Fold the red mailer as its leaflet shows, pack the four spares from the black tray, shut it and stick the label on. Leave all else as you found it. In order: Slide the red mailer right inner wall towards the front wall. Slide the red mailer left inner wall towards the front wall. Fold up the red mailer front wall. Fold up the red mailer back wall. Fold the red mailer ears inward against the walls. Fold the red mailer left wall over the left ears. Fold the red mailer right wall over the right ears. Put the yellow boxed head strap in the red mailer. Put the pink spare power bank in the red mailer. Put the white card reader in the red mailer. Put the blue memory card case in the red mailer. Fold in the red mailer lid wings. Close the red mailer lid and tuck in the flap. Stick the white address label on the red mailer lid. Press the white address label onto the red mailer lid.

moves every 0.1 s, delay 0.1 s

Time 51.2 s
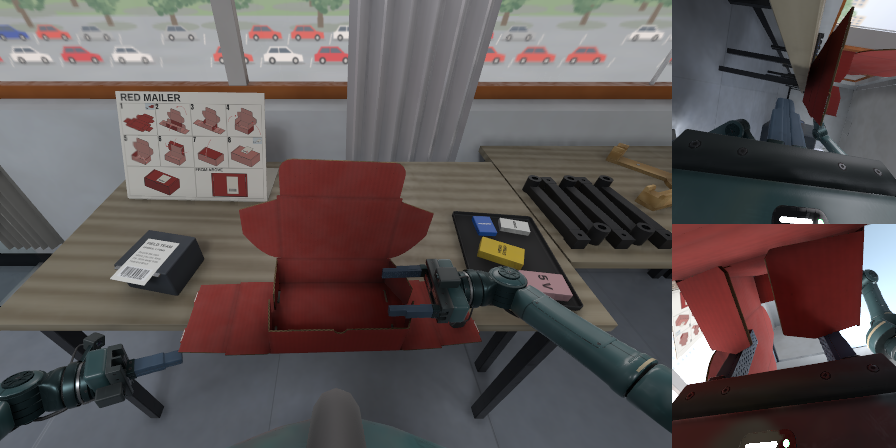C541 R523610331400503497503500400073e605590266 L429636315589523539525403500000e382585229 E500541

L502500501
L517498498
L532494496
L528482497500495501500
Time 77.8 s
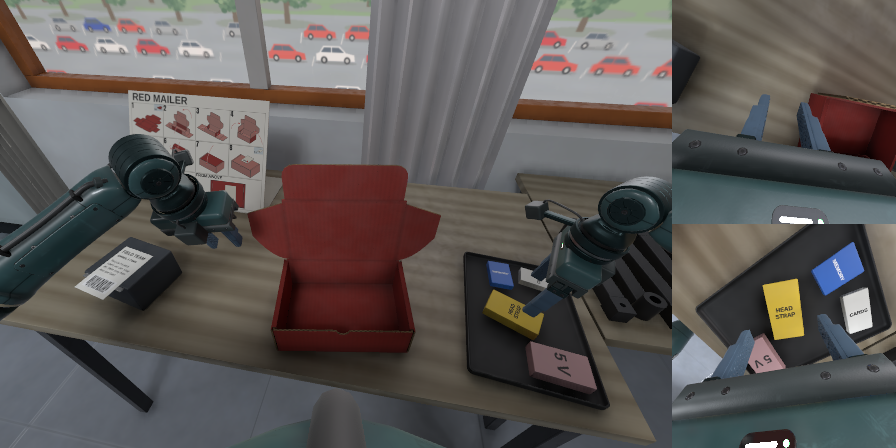C541 R589609328488599508557500582081e629558256 L451594348513593535599487497036e392571282 E500541

R499515502500502500497
R497528503500504500500
R496533503500504500497e496509503
R497530503500503500500
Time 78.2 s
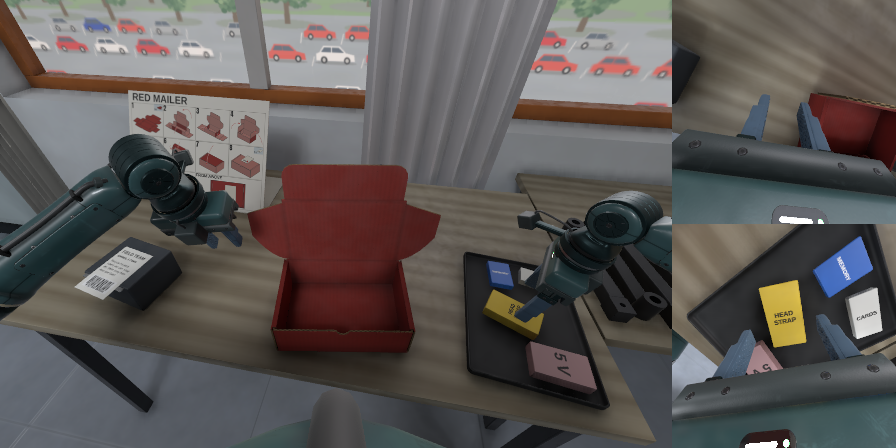C541 R588617328489599508559500580075e628560257 L451594348513593535599487497036e392571282 E500541

R498524503500502500497
R498520502
R498517501
R498516501
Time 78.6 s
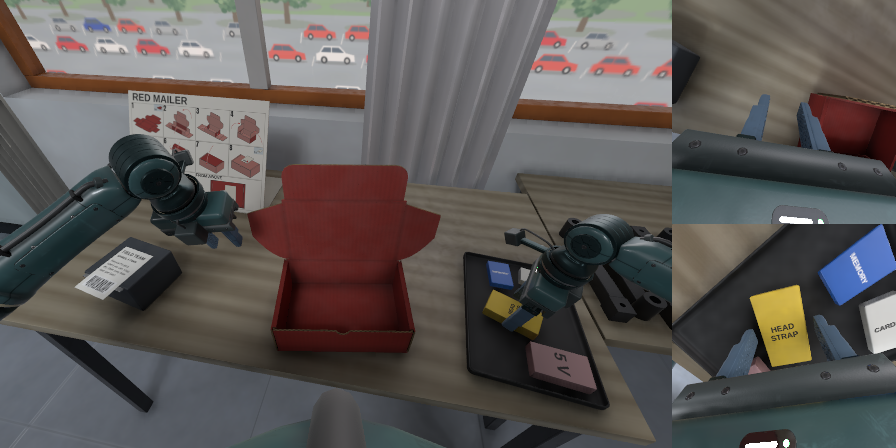C541 R587627330489599508561500579072e626565258 L451594348513593535599487497036e392571282 E500541

R499510501
hold
R500503500
R500503500500500500497
hold
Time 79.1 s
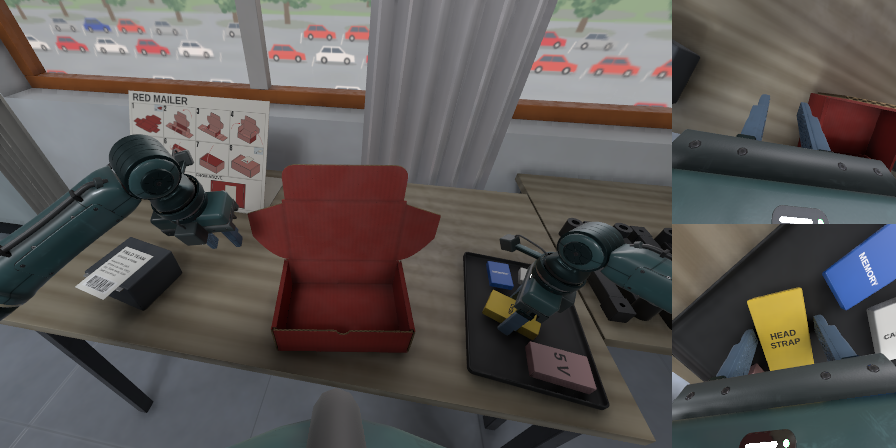C541 R587629330489599508561500579073e626566258 L451594348513593535599487497036e392571283 E500541

R500503500500500500497
hold
R500503500500500500497
hold
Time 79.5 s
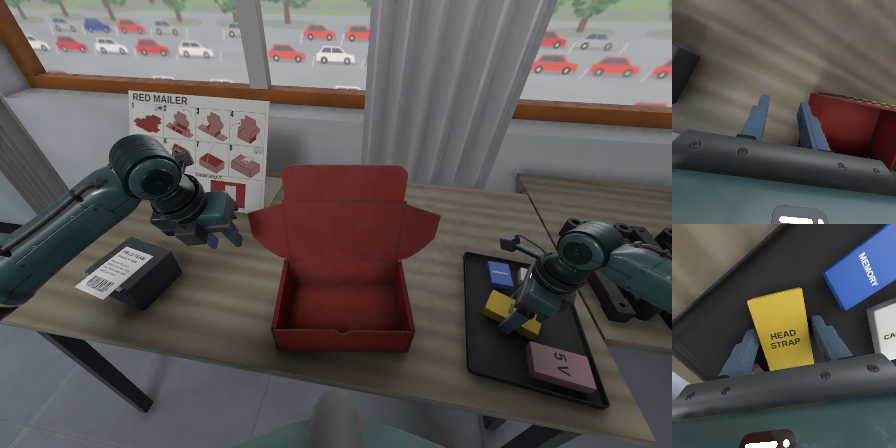C541 R587629330489599508561500579068e625566258 L451594348513593535599487497036e392571283 E500541

R501503500500500500497
hold
R500503500500500500497
hold
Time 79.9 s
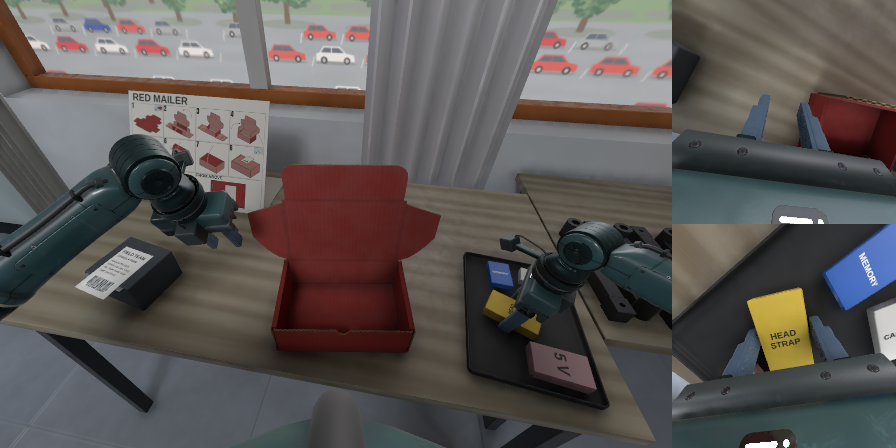C541 R587629330489599508561500579060e626566259 L451594348513593535599487497036e392571283 E500541

R500503500500500500497
hold
R500503500500500500497
hold
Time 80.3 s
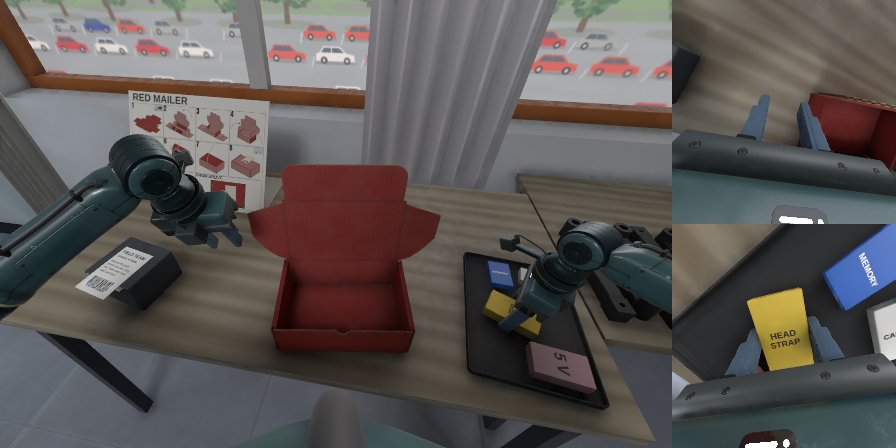C541 R587629330489599508561500579058e625566259 L451594348513593535599487497036e392571283 E500541

R500503500500500500497
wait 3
R498487500497503503500
R492472500494507506500
R474464500491512508500
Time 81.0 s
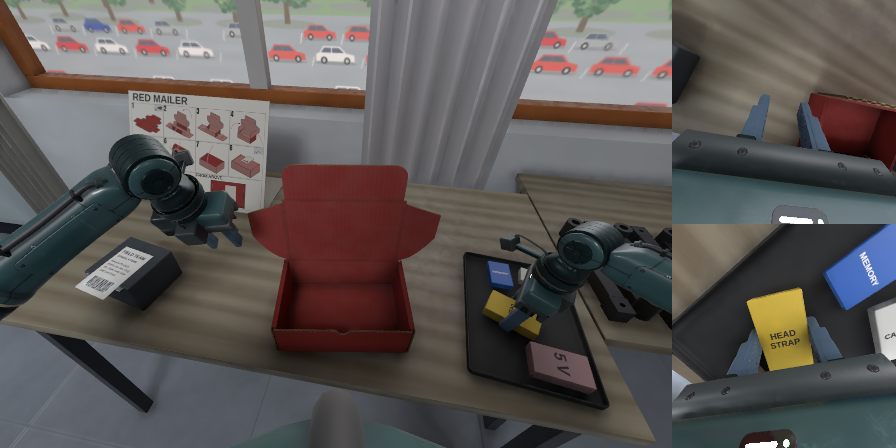C541 R586626330486599506564504577055e625564259 L451594348513593535599488497036e392571282 E500541

R454468498487514509500
R443471499487515508500
R439473499490514506500
R438475499492513503500
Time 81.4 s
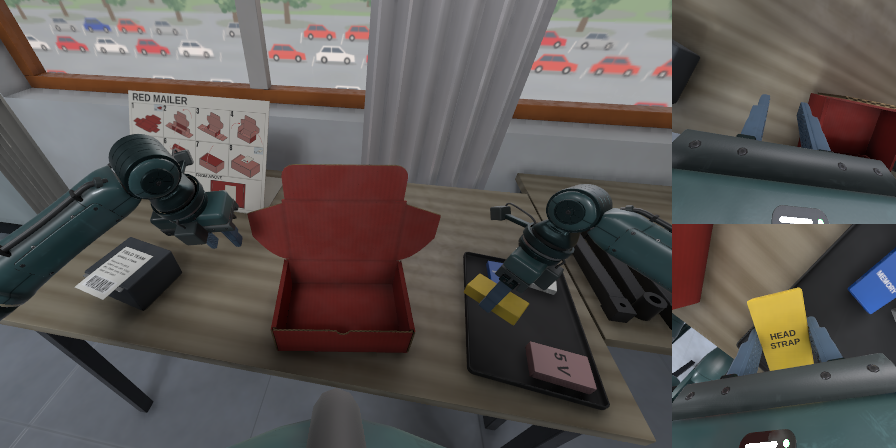C541 R567613329475597494576523560055e618569271 L451594348513593535599488497036e392571282 E500541

R438478500493513501500
R437481501494514500500
R436483501496514498500e463504535
R435487502498516496500
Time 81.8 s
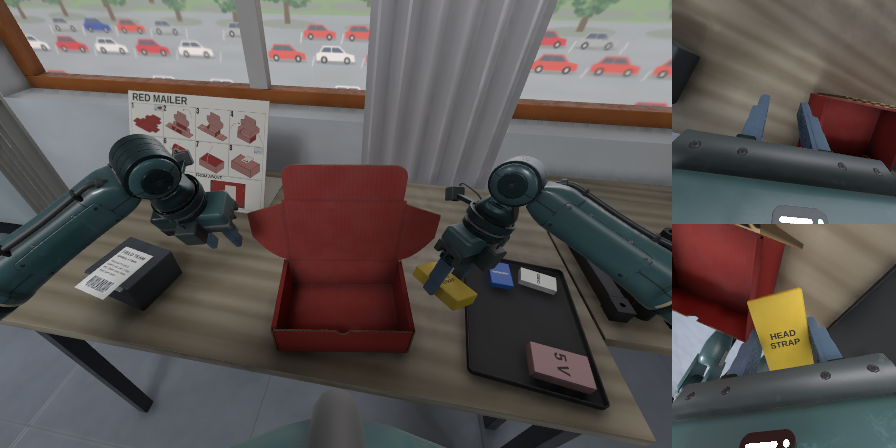C541 R544605330473596491585528544055e608572282 L451594348513593535599488497036e392571282 E500541

R435492503500518494500
R435499504502520491500
R436506505505521488500
R434512504510521486500e435494524
